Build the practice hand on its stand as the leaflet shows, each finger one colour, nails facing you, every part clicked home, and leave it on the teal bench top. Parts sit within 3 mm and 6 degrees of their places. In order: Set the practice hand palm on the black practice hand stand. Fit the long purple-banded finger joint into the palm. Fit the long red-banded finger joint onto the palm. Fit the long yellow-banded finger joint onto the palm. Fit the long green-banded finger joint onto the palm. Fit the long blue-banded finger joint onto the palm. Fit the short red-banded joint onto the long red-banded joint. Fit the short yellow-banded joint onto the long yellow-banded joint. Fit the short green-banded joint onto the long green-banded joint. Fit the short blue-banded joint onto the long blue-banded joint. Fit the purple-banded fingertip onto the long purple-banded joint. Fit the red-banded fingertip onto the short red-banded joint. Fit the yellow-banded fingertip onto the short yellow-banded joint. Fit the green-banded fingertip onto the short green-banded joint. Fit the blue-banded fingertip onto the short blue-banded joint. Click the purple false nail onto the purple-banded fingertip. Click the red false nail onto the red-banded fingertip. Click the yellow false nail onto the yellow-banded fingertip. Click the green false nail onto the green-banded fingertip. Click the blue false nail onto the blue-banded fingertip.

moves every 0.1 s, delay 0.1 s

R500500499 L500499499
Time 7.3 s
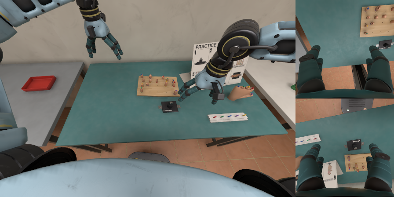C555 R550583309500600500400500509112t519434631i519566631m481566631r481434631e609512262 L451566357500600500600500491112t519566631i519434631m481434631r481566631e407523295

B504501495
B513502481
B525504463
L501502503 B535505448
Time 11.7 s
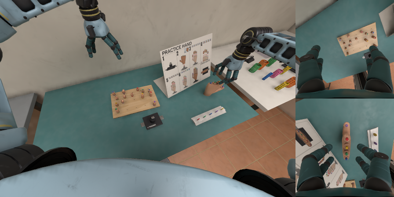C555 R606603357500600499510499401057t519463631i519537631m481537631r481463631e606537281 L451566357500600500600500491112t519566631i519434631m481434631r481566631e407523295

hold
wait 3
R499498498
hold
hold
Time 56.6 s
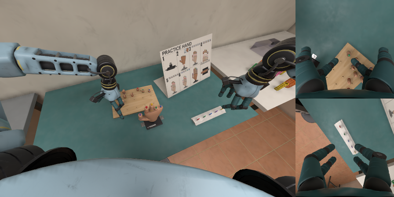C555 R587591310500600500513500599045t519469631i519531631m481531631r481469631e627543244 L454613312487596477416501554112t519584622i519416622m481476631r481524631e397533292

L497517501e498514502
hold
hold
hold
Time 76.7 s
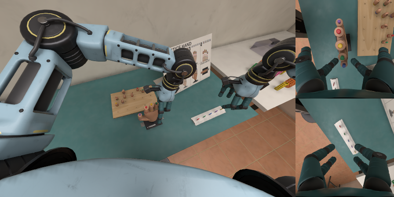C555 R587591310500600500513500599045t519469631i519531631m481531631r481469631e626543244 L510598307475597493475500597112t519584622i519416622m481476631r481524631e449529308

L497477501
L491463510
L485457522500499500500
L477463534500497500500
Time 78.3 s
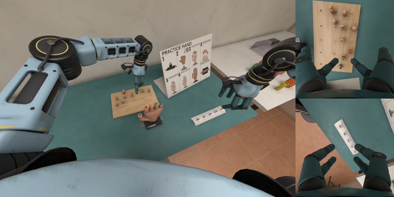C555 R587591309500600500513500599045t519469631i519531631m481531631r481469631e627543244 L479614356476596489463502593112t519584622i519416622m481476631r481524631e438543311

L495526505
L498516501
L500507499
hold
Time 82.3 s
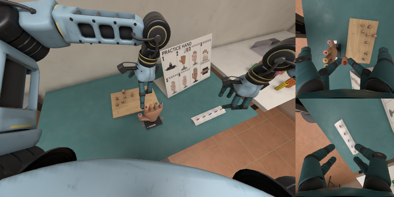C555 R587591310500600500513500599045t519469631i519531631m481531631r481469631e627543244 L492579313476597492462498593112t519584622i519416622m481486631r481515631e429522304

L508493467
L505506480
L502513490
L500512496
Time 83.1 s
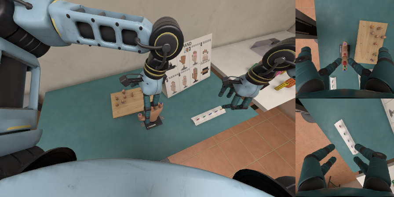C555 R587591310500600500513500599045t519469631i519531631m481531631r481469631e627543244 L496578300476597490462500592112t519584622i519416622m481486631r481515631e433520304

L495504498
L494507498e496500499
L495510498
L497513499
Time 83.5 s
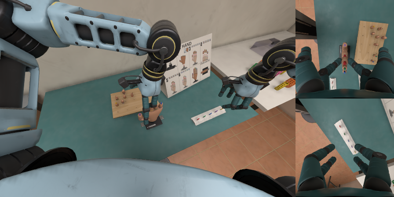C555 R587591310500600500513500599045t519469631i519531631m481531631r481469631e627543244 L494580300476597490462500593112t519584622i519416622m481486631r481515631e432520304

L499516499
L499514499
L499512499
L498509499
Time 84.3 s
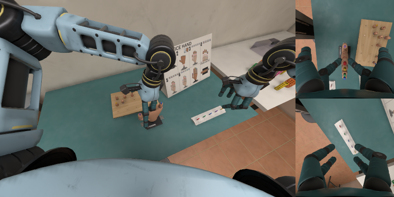C555 R587591310500600500513500599045t519469631i519531631m481531631r481469631e627543245 L494587300476597491462500592112t519584622i519416622m481487631r481515631e432522305

L498508499
hold
hold
L498504499
L498501499
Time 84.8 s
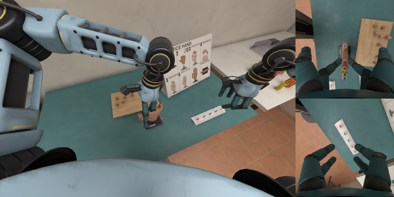C555 R587591310500600500513500599045t519469631i519531631m481531631r481469631e627543245 L494588300477597491462500592112t519584622i519416622m481487631r481515631e431523306

L498500499
hold
hold
Lm500496500r500504500
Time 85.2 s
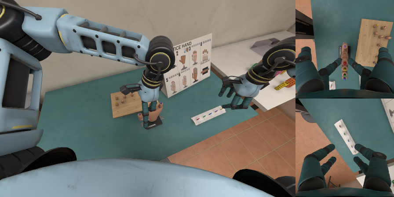C555 R587591310500600500513500599045t519469631i519531631m481531631r481469631e626543245 L494587300476597490462500592112t519584622i519416622m481486631r481515631e431522305

Lm500491499r500509499
Lm500493498
Lm500492499r500509499
Lm500494501r500505501
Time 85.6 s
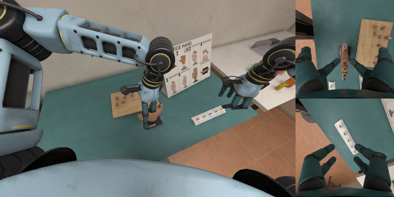C555 R587591310500600500513500599045t519469631i519531631m481531631r481469631e627543244 L494588299476597490462500592112t519584622i519416622m481480630r481522630e432522305

Lm500496502r500501501
Lm500499501
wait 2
L498488499
L496476500500498500500
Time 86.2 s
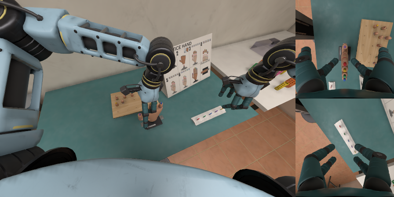C555 R587591310500600500513500599045t519469631i519531631m481531631r481469631e627543244 L494588299476597490462500592112t519584622i519416622m481476631r481524631e432522305

L488469505500494500500
L476473512500489500500
L461489521500482500500
L450509527500477500500
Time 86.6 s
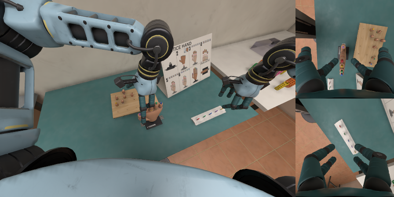C555 R587591310500600500513500599045t519469631i519531631m481531631r481469631e626543244 L490579301477597489456500590112t519584622i519416622m481476631r481524631e427519303

L444530530500471500500
L444545530500468501500
L447555529500466501500
L449559527500466501500
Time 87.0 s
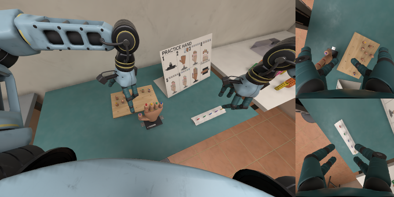C555 R587591310500600500513500599045t519469631i519531631m481531631r481469631e627543244 L473586311482597481429501571112t519584622i519416622m481476631r481524631e410526299

L452559526501468501500e470526487
L456558524501472501500e479522490
L465553519501478501500e485520493
L474548514501484501500
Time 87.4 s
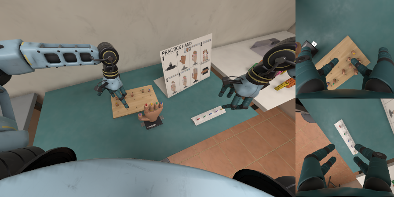C555 R587591310500600500513500599045t519469631i519531631m481531631r481469631e627543244 L456607321491596475408501538112t519584622i519416622m481476631r481524631e399536294

L485538508502490501500
L493529503
L499517500501499500500
L500507499
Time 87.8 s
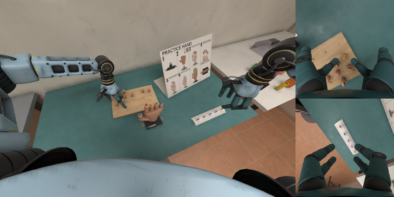C555 R587591309500600500513500599045t519469631i519531631m481531631r481469631e627543244 L449622325494596474403500524112t519584622i519416622m481476631r481524631e397542294

hold
hold
L499499500501506500500
L498498500501514500500
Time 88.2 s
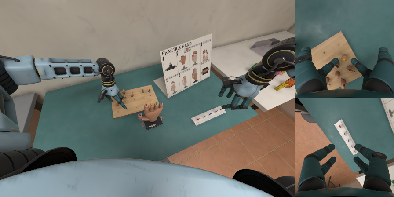C555 R587591310500600500513500599045t519469631i519531631m481531631r481469631e627543244 L449624325494596474403500524112t519584622i519416622m481476631r481524631e397543294

L497497500500524500500
L497496501500531500500
L496496502500537500500
L496496503500540500500e505493503
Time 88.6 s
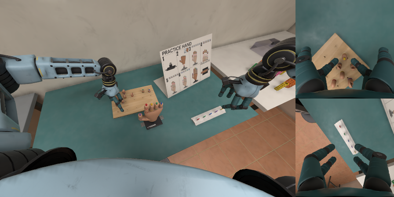C555 R587591310500600500513500599045t519469631i519531631m481531631r481469631e627543244 L448623325487597478414500552112t519584622i519416622m481476631r481524631e398542295

L497497503500541500500
L497498503500541500500
L498499504501541500500
L498501505501540500500
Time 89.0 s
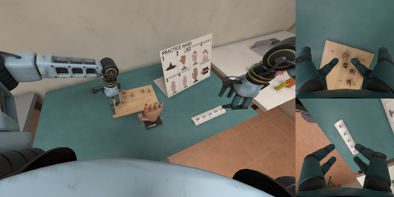C555 R587591310500600500513500599045t519469631i519531631m481531631r481469631e627543244 L446622327478597487451500587112t519584622i519416622m481476631r481524631e399540295

L499502505500539500500
L499503504500538500500
L499503503500533500500
L499503502501528500500e498497498
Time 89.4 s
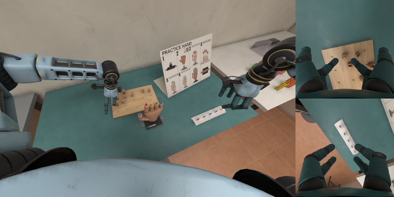C555 R587591310500600500513500599045t519469631i519531631m481531631r481469631e627543244 L446623329475597499497500600112t519584622i519416622m481476631r481524631e399540295

L499502501500521500500
L500501501500515499500
L500500500500508500500
hold
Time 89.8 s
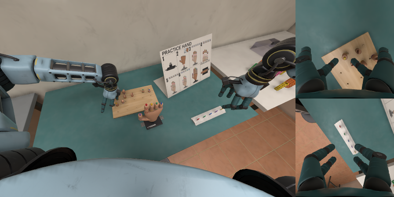C555 R587591310500600500513500599045t519469631i519531631m481531631r481469631e627543244 L446624330475597505522500597112t519584622i519416622m481476631r481524631e398540294

L500500499500501500500
hold
hold
L499506499
L499513499
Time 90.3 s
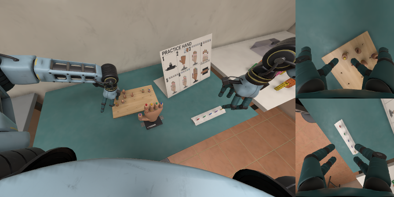C555 R587591310500600500513500599045t519469631i519531631m481531631r481469631e627543244 L446624330475597506524500597112t519584622i519416622m481476631r481524631e398540294

L499518499
L500518500
L500515499
L500512499
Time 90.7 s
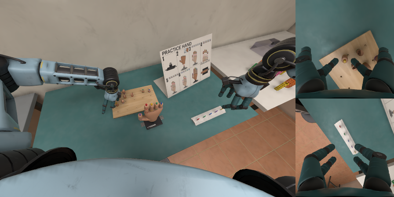C555 R587591310500600500513500599045t519469631i519531631m481531631r481469631e627543244 L446629330475597505524501597112t519584622i519416622m481476631r481524631e399542296

hold
hold
hold
L500500499
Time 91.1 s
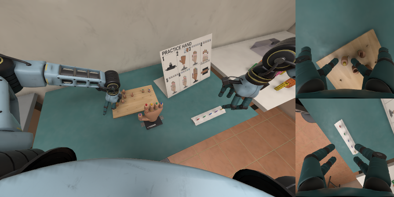C555 R587591310500600500513500599045t519469631i519531631m481531631r481469631e627543244 L446633330475597506524500597112t519584622i519416622m481476631r481524631e399543296

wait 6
Lm500508502r500492502
Lm500512499r500487499
Lm500513498r500486498
Lm500515496r500485496
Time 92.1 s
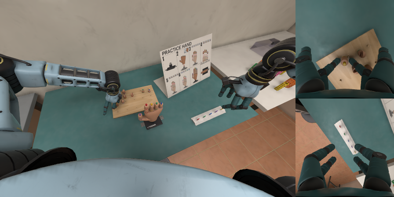C555 R587591310500600500513500599045t519469631i519531631m481531631r481469631e627543244 L446633330475597506524500597112t519584622i519416622m481483631r481516631e400543296

Lm500515495r500484494
Lm500516493r500484493
Lr500484493
Lm500516493
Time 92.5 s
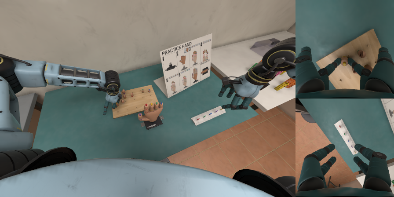C555 R587591310500600500513500599045t519469631i519531631m481531631r481469631e627543244 L446633330475597506524500597112t519584622i519416622m481485631r481514631e400543296

hold
hold
L500488499
L503474498501499500500
L511456494501496500500
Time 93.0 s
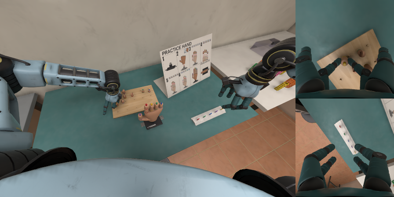C555 R587591309500600500513500599045t519469631i519531631m481531631r481469631e627543244 L446631330476597506524500597112t519584622i519416622m481485631r481514631e399543296

L521445489500493500500e506477500
L532438483499490500500e515473505
L540437479499488500500e522471508
L545437477499487500500e528470510
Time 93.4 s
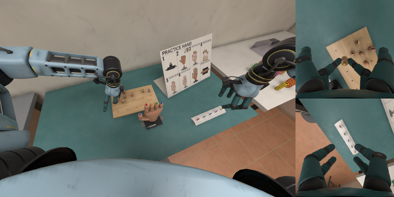C555 R587591310500600500513500599045t519469631i519531631m481531631r481469631e627543244 L455611326475597504515499599112t519584622i519416622m481485631r481514631e400536295

L546438476499486500500
L547438475499486500500
L548439475499486500500
L551442474499486500500
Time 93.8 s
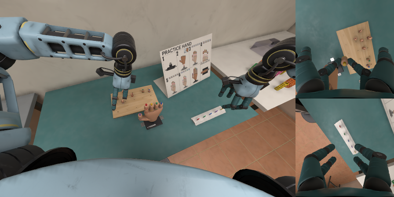C555 R587591310500600500513500599045t519469631i519531631m481531631r481469631e627543244 L471589318475597501499499600112t519584622i519416622m481485631r481514631e410525298

L553448473499486500500
L555463471499488500500
L554479472499489500500
L546499476499492499500e545492502
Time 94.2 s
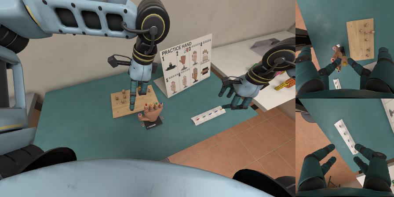C555 R587591310500600500513500599045t519469631i519531631m481531631r481469631e627543244 L490572309475597496483499599112t519584622i519416622m481485631r481514631e426515300

L535513482500494499500
L520521489
L509521494
L502515497
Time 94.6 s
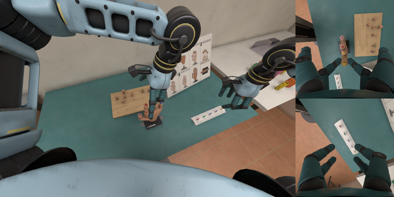C555 R587591310500600500513500599045t519469631i519531631m481531631r481469631e626543244 L502576304475597494476499597112t519584622i519416622m481485631r481514631e439513301

L499507499
hold
hold
L499500499
hold
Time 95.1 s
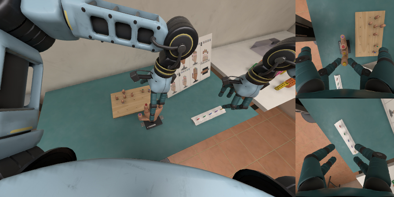C555 R587591310500600500513500599045t519469631i519531631m481531631r481469631e626543244 L502579303475597494476500597112t519584622i519416622m481485631r481514631e440515302

hold
hold
L498500499
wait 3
L495500498
L492502497
L491504497
L493506498
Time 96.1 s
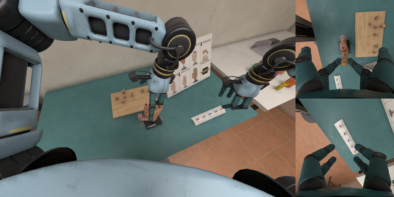C555 R587591310500600500513500599045t519469631i519531631m481531631r481469631e626543244 L501580303475597494476500597112t519584622i519416622m481485631r481514631e439515302

L496507499
L498507499
L499507499
L499508499
